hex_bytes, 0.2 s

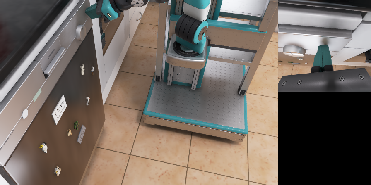R -164 499 820, -85 49 20, 10 -23 97, 0. Camera 1288, 0 74 67, 100 0 0

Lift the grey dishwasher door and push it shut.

83A80F8657FF800801F25
